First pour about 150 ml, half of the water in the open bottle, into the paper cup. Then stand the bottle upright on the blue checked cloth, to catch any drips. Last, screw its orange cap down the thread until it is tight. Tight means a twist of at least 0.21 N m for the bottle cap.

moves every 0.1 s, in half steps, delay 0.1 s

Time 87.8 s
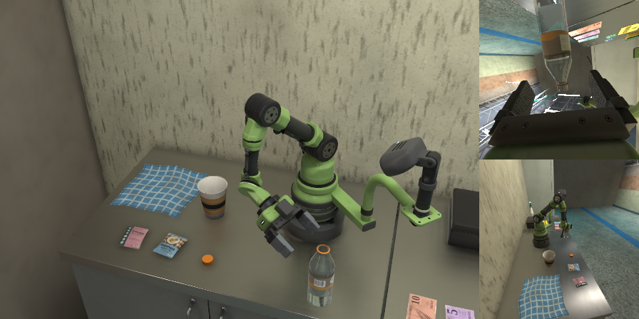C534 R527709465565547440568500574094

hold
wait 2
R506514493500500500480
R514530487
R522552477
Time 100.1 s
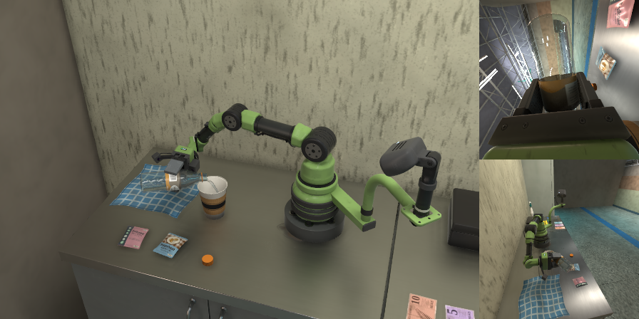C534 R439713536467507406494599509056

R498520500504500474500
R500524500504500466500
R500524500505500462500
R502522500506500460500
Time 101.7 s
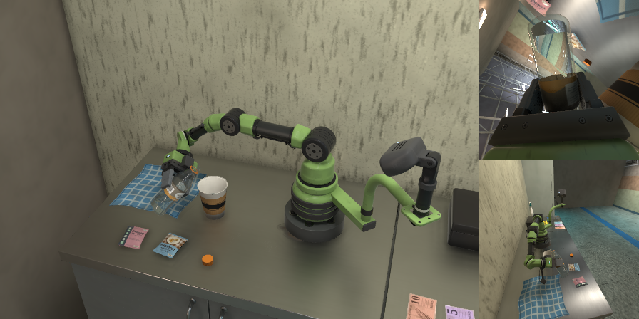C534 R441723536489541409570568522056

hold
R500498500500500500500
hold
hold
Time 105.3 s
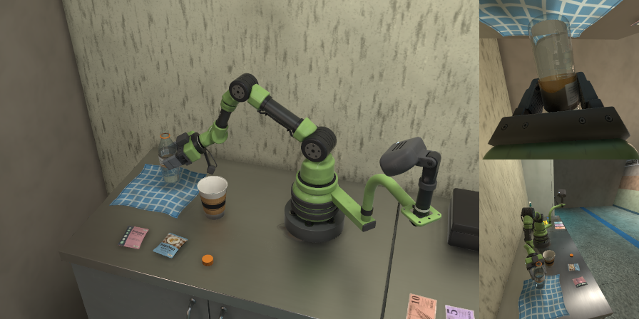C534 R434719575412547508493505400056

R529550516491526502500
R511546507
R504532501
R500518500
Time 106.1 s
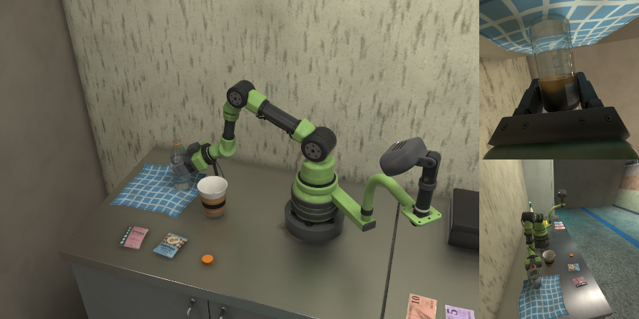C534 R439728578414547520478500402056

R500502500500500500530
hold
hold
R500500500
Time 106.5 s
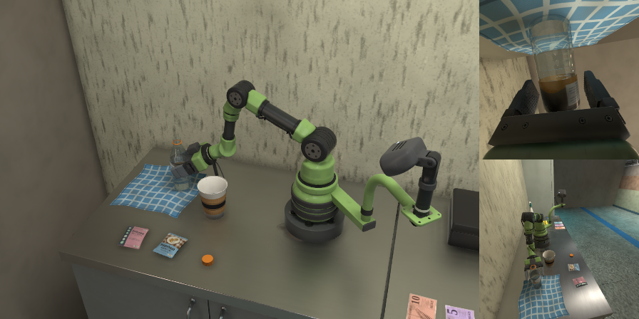C534 R439729578414547519478500402086

hold
hold
R517486496
R537468491
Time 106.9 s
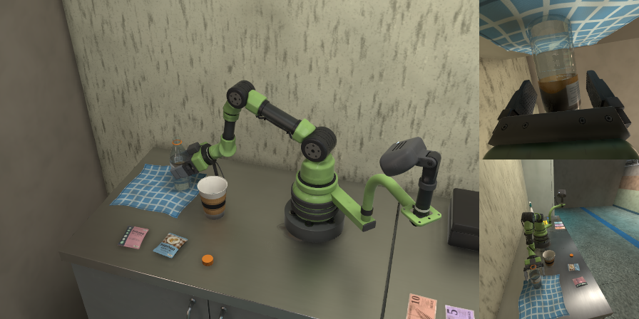C534 R439728578414547519478500402086

R559438486
R567416480500498500500
R563412462499490496500
R550422442500478492500
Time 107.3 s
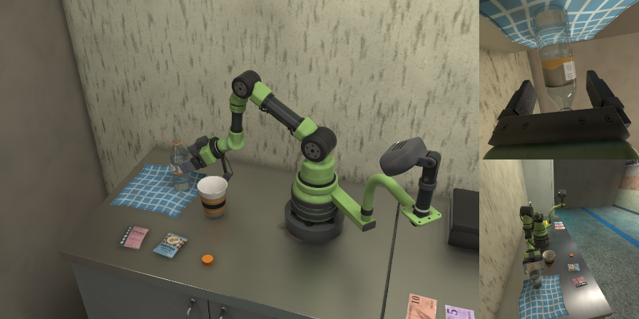C534 R449718575414547519478500402086

R535448420500460485500
R522470406499446481500
R516486397500436475500
R513492392502430474500
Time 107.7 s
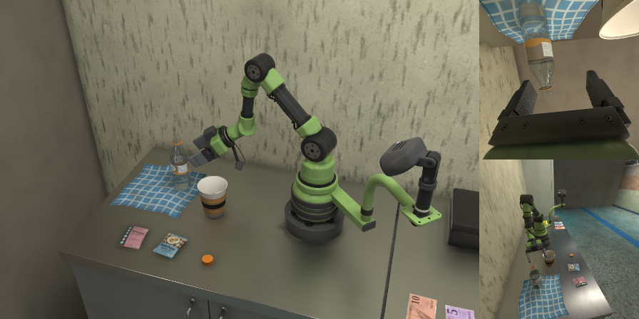C534 R454709562416555499502500400086

R513494392506428475500
R514496394508428475500
R515498401510430476500
R515500407514430477500
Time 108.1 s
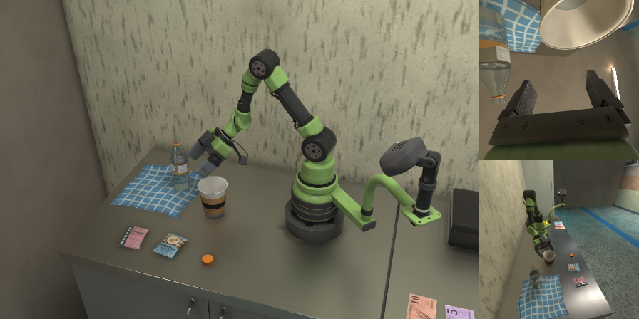C534 R457708543433567468543500410086

R515502415516430477500
R516504421518430480500
R516506430519430482500
R514506436522430485500
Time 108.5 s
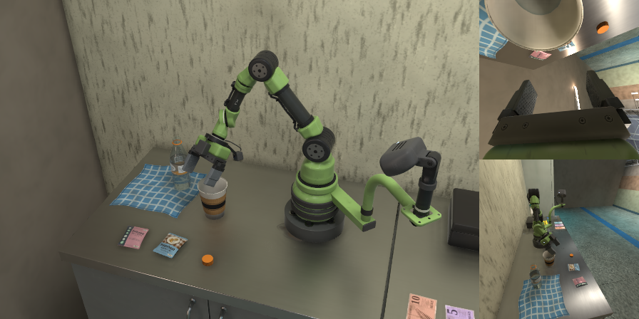C534 R460708528459578453576500435086

R512508443524430487500
R513510450523430489500
R513514458525430492500
R511516466526432494500
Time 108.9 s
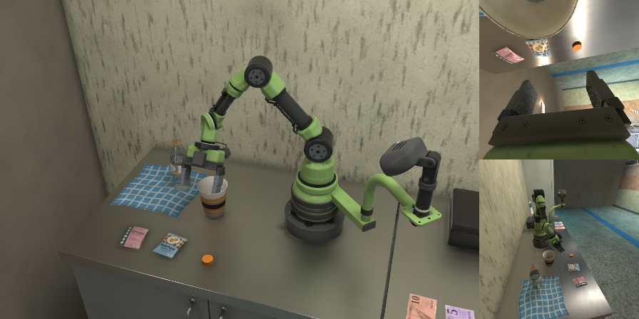C534 R462709519483586452594500467086

R509518471525432498500
R508520477525432500500
R506524483526430504500
R505526489525430506500
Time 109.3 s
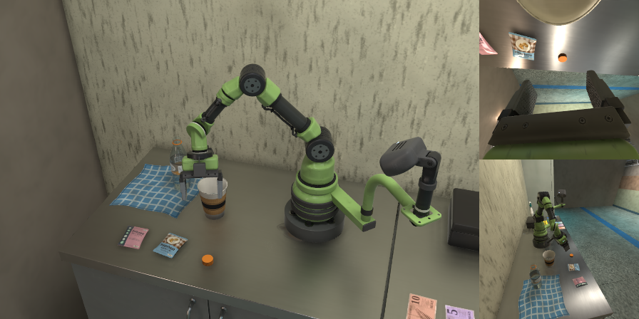C534 R464713513505594465599500513086

R502528490525432508500
R501528490522432510500
R501530488521432514500
R500532484521432516500
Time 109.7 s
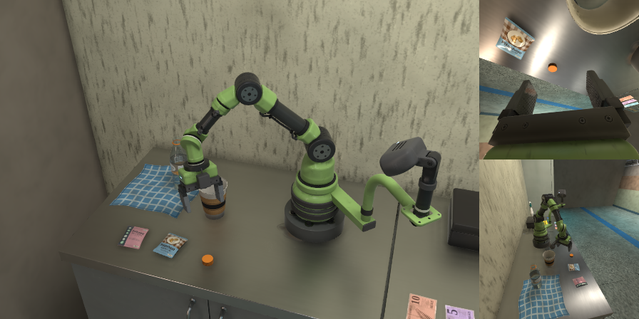C534 R464718512511598483585500553086

R502536478518432517500
R499538473518432519500
R498538467515432522500
R498538458513432524500
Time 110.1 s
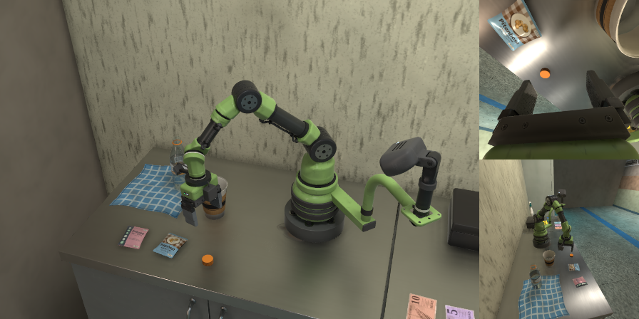C534 R464724508504600498556500583086

R500540451509432523500
R500540444506432524500
R500538444505438522500
R501532447503444521500
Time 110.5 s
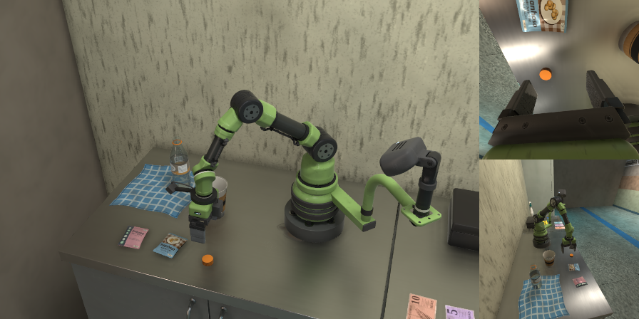C534 R464731499489599502518500598086

R501526457500458516500
R500518467499470512500
R501510482499484506500
hold
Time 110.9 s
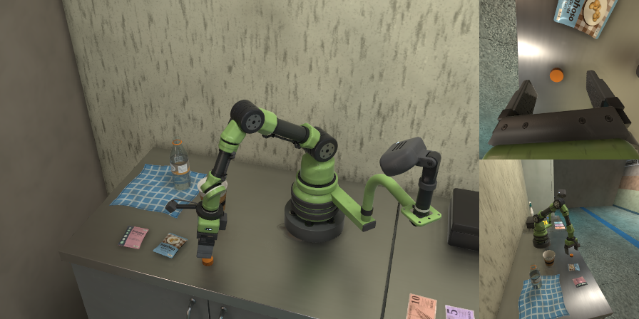C534 R464735492480598499493500600086

R500500498500498500500
hold
R500500500
hold
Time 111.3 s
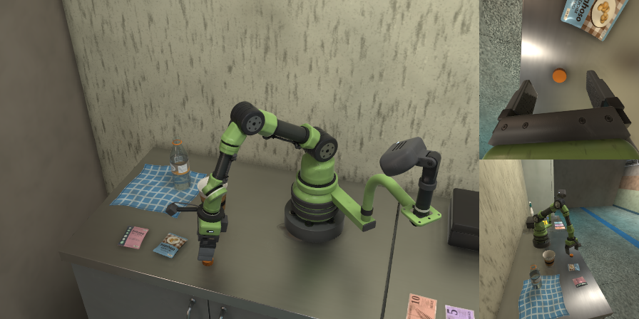C534 R464736491479598498491500600086

hold
R498512500500500500464
R497526497
R493546496
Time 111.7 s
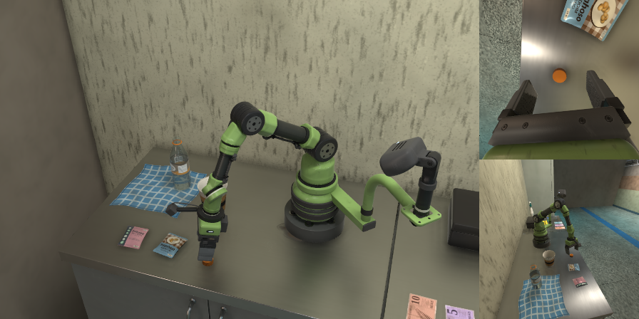C534 R464737491479598498491500600074

R489558495
R488556497
R490546499
R496526501
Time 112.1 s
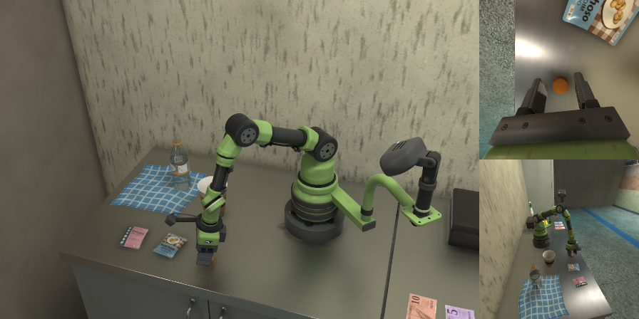C534 R462745491479598498491500600050

R498512500
hold
hold
hold
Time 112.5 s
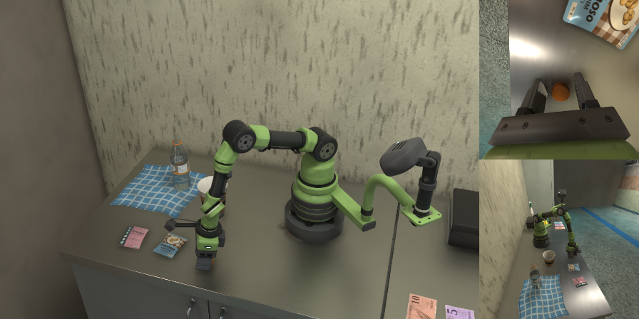C534 R462748491479598498492500600050

R500500500500500500460
R500500500500500500460
R500500500500500500460
R500500500500500500490
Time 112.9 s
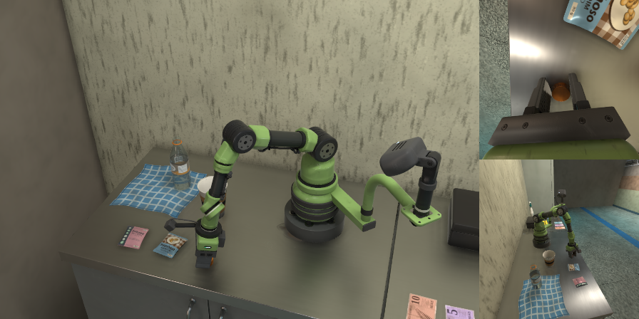C534 R462748491479598498492500600029

R500500500500500500490
R500500500500500500490
hold
hold
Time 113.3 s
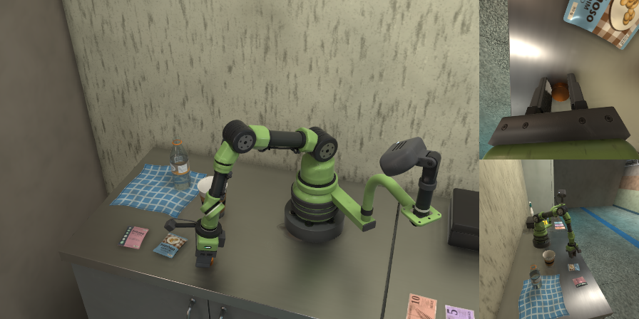C534 R462748491479598498492500600029

hold
hold
R500480502
R497458503
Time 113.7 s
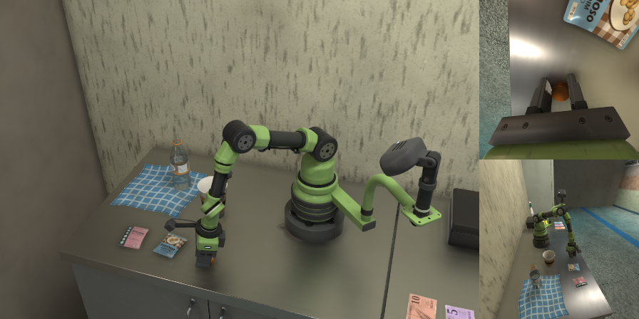C534 R462748491479598498492500600029

R487436511500498500500
R478428521500494500500
R466424535500490500500
R458424543500488500500
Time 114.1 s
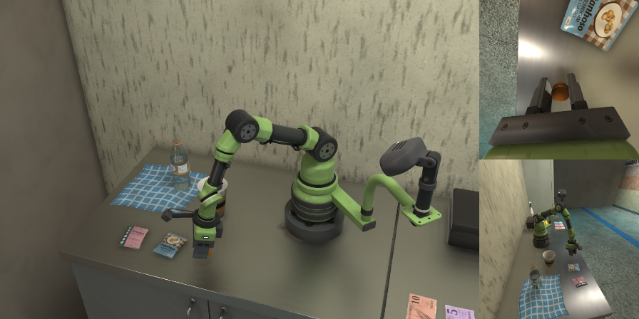C534 R459738493479598498490500599029

R449420555500484500500
R442416566500482500500
R442412576502480500500
R443414585502478500500
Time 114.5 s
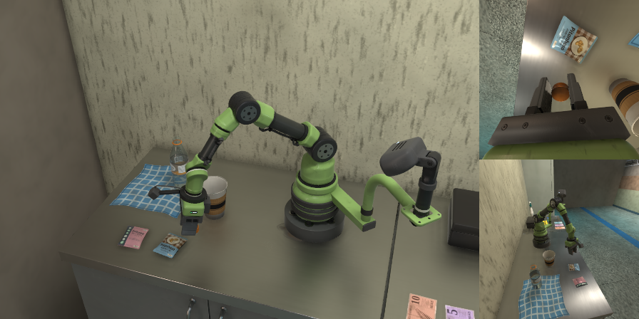C534 R450723503480598495481501598029

R448418592502478500500
R450422599502478500500
R457430607502478500500
R461436614500478500500
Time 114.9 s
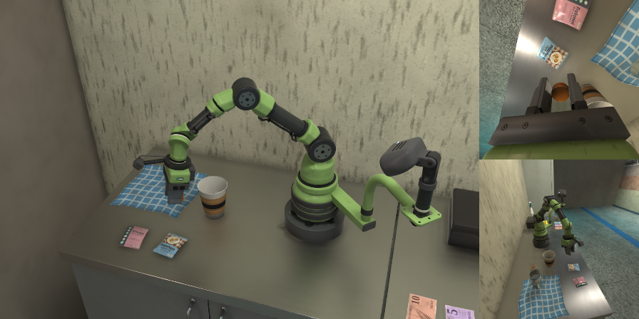C534 R441709519480598493468500595029

R468446620500478500500
R475454624500478500500
R484462628502478500500
R493470632502478500500
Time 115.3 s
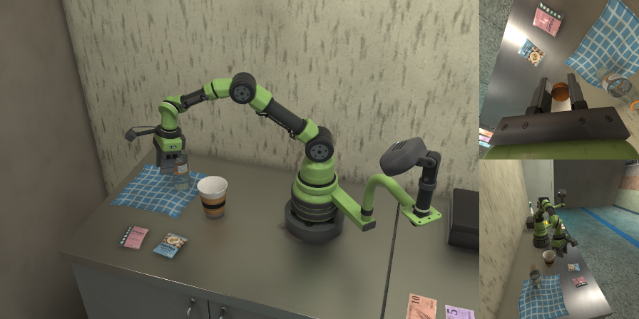C534 R436700537482598490458501591029

R501478634502478500500
R510484632502478500500
R515492621502480500500
R517502605502482500500
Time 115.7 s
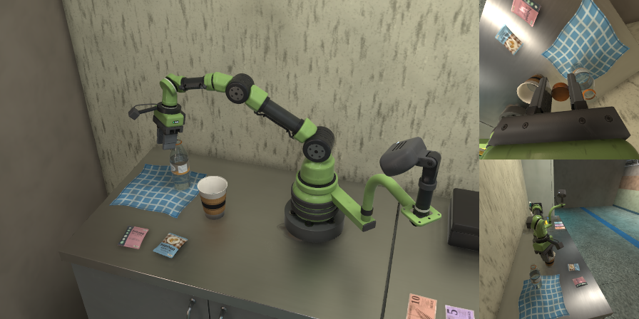C534 R435695563483598488445500583029

R514512574500488500500
R510518542
R504516517
hold
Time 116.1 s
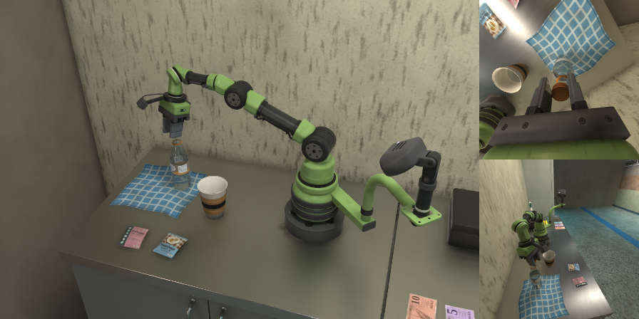C534 R438697575483598487439500579029

hold
hold
hold
hold
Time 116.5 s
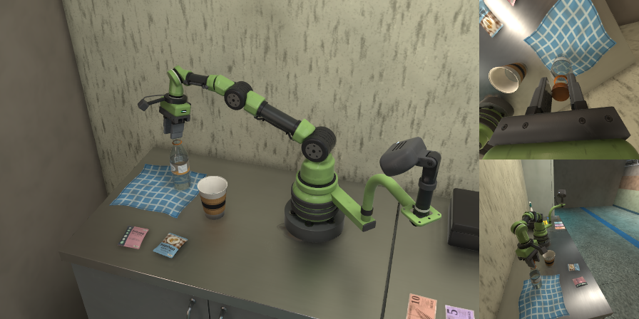C534 R438698576484598487439500579029

hold
R498502500
R496506499
R496510499500498500500
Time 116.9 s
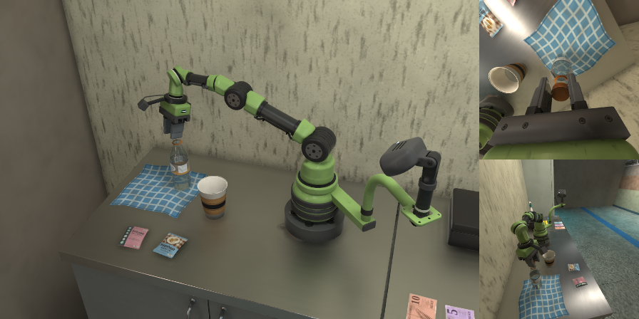C534 R438698575483598487439500579029

R498512500
R498514500
R500514500
R500512500
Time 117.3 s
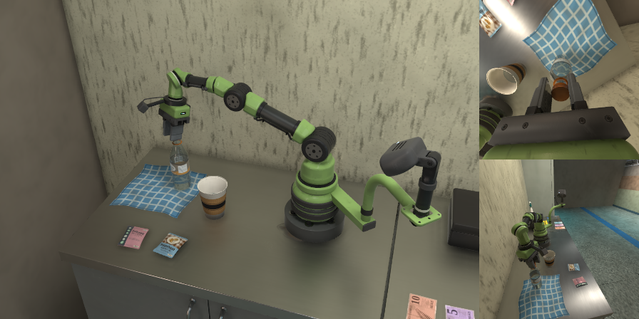C534 R437700575484598487439500579029

R500512500
R500512500
R500512500
R500510500
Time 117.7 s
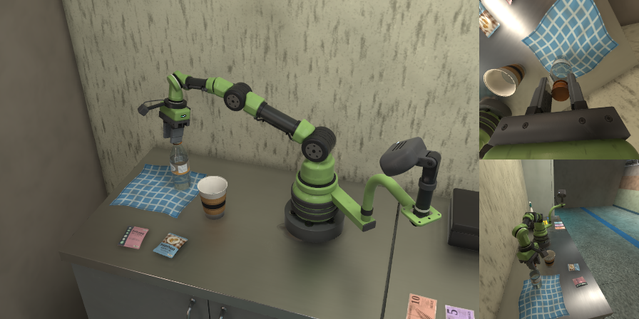C534 R437702575484598487439500579029

R500500500
hold
hold
hold
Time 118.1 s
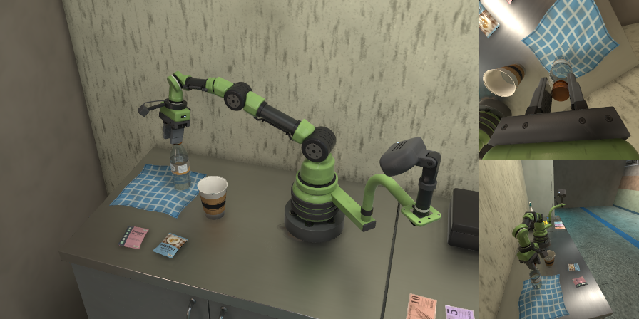C534 R437702575484598487439500579029

hold
hold
R500504500
R500506500502502500500
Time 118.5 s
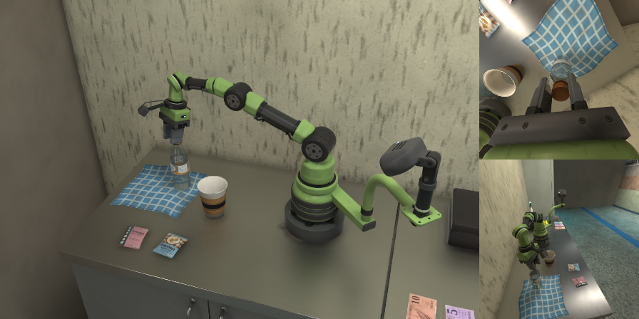C534 R437702575484598487439500579029

R500508500
R500510500
hold
hold
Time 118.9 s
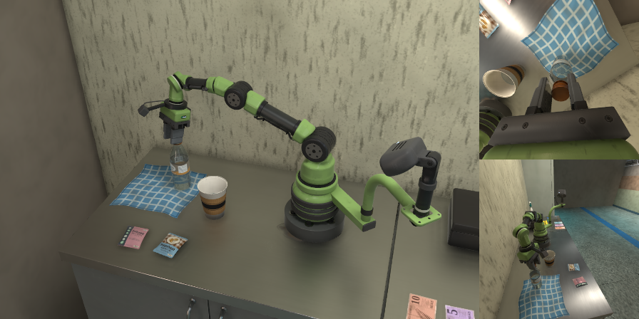C534 R437702575483598488439500579029

hold
R498514500500502500500
R498518501500506500500
R498520501500520500500
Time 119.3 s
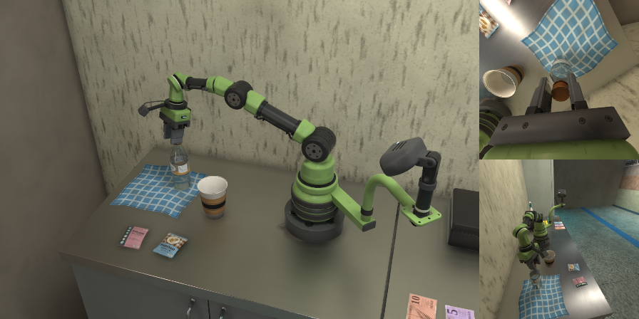C534 R437702575483598488440499580030

R497522503500536500500
R497522505498554500500
R494524507498568500500
R496524509498576500500
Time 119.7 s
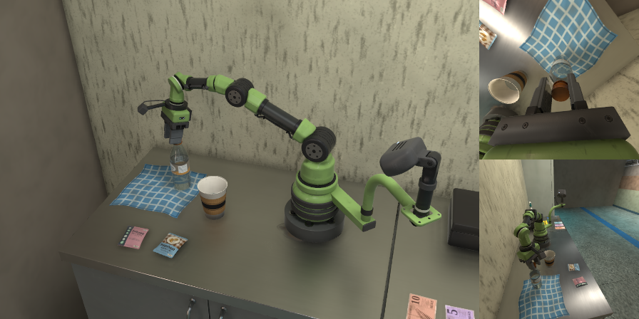C534 R437702576480598492459499591029

R498524510498580500500
R498524510498580500500
R499524510500580500500
R500524508500580500500
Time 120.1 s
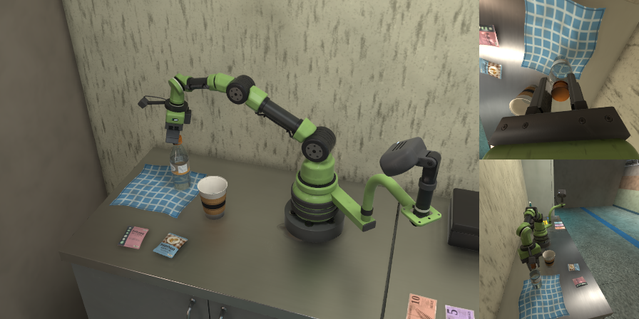C534 R436703578479598502505499600029

R502524509500580500500
R502524509498580500500
R504524509498580500500
R506524508498582500500
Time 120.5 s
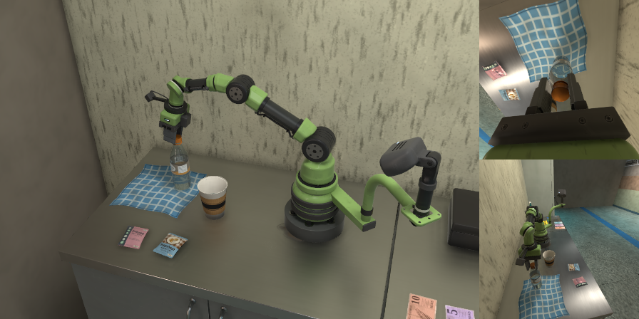C534 R437703579481598510545499589029

R507524506500582500500
R507524506500580500500
R507524504498580500500
R509522504498580500500
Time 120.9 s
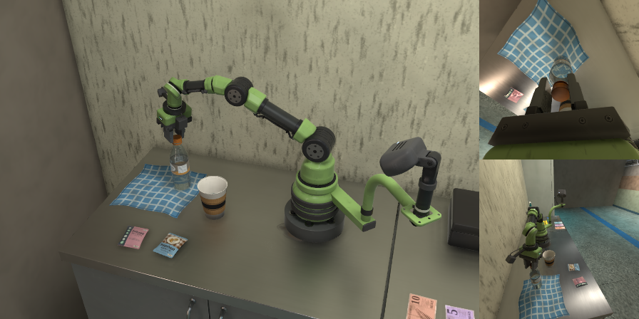C534 R438703580488598518581500559030

R510522502498580500500
R508522502500568500500
R506522500500554500500
R502514499498532500500
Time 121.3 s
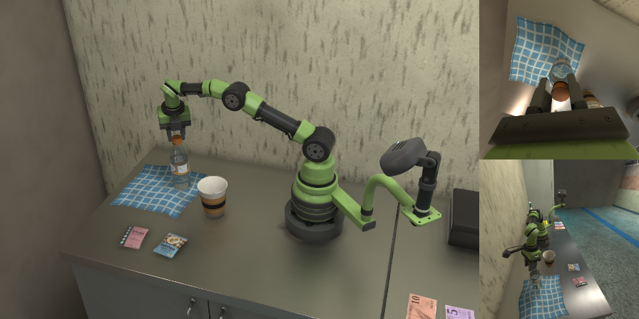C534 R440703581497598521599500513030

R500506498
R498496500
R498488500
R498484500
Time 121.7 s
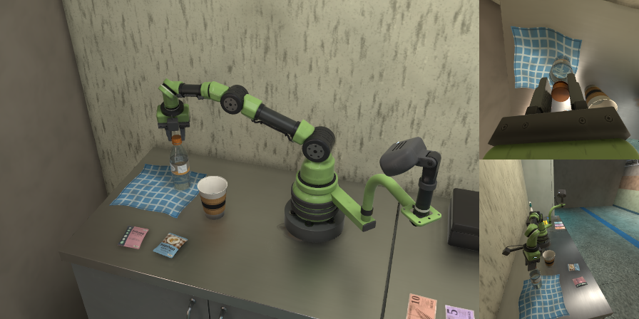C534 R440703581499598521600500503029

R500484500
hold
hold
hold
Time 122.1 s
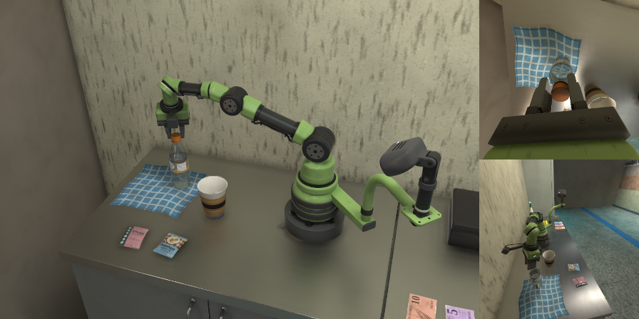C534 R440701581499598521600500503029

hold
R504496499500494500500
R513494499500486500500
R525492500500468500500
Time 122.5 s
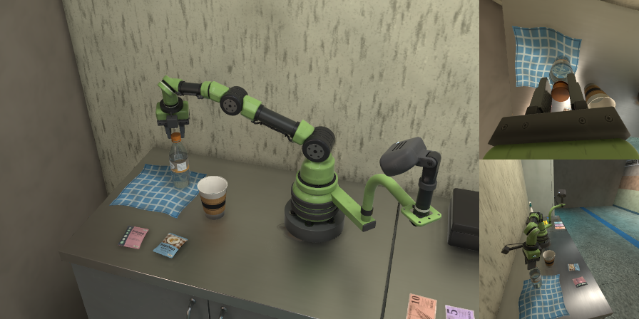C534 R440700581499598521600500505029

R537494499500452500500
R552494499500436500500
R563494497500424500500
R567496494500418498500
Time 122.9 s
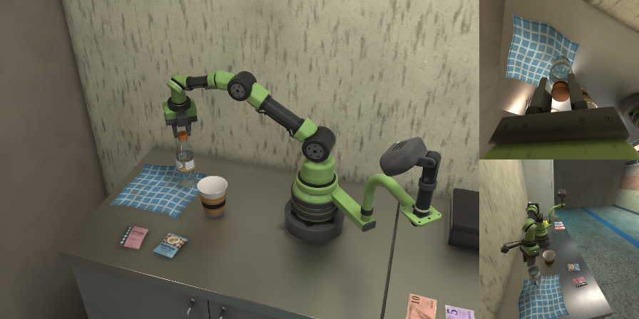C534 R447699581492598520594500534029

R570500493500416498500
R568504492500416498500
R564508493500422498500
R549514496500442498500
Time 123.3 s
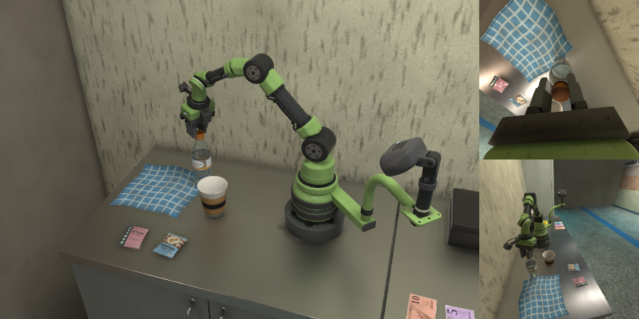C534 R458699580484598514565500576029

R532520498500466498500
R515518498500484500500
R504514499
hold
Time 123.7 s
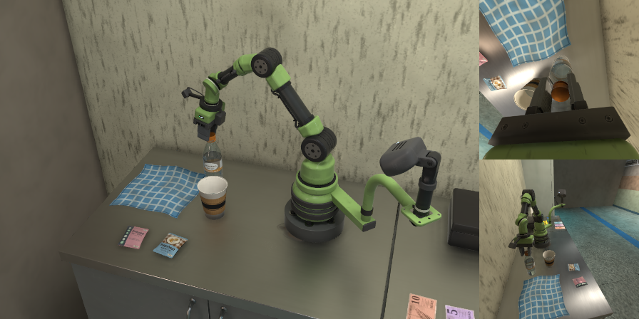C534 R464702580481598511548500588029

hold
hold
R500500500500500500513
hold
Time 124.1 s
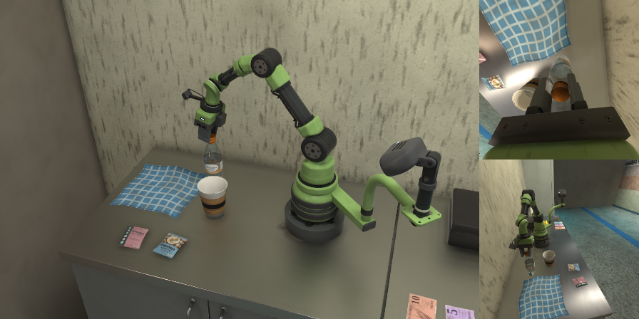C534 R464703580481598510548500588029

hold
hold
R500498498499498498500
R501498496498490493500
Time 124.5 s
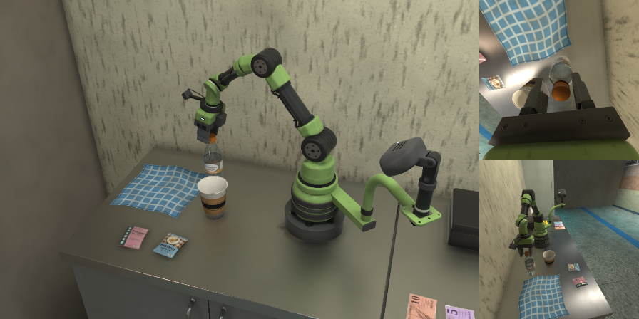C534 R464703580481598510548500588042

R503496495495482488500
R512490493492470482500
R521484491490462475500
R518484492492460475500
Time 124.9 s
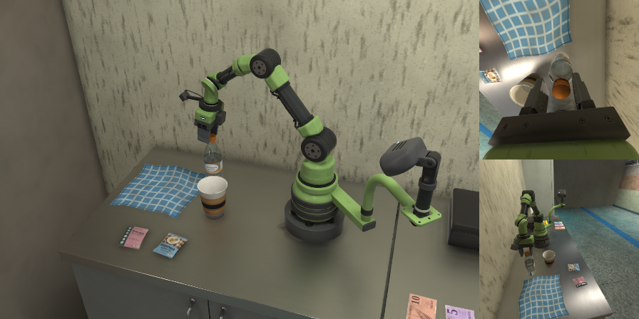C534 R465702579488599505536499593042

R511488497493466478500
hold
R500498500498490493500
hold
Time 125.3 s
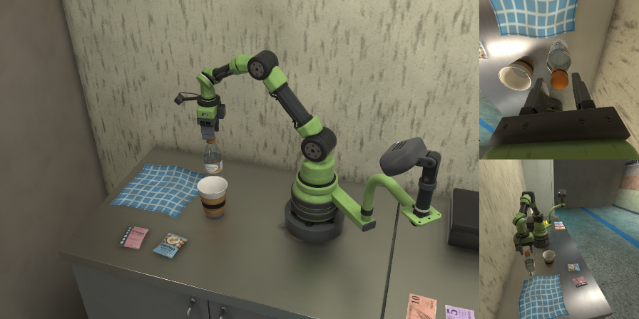C534 R467700578500600500519500598042

hold
hold
R500500500500500500480
hold
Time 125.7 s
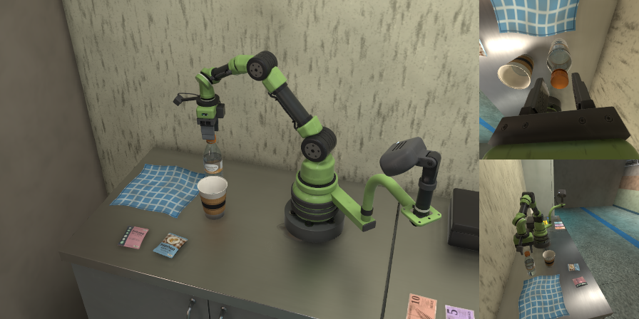C534 R467700578500600500518500598042

hold
hold
hold
R500504500
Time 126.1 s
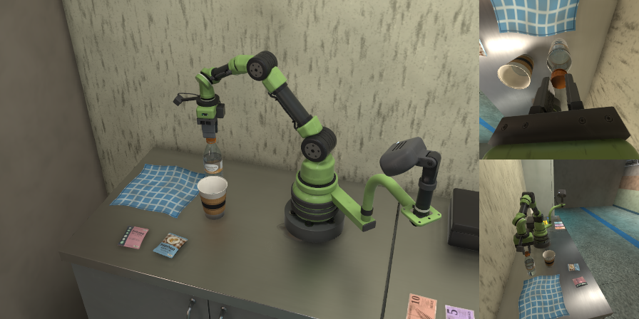C534 R467700578500600500518500598022

R500510500
R500514500
R500514500
R502514499
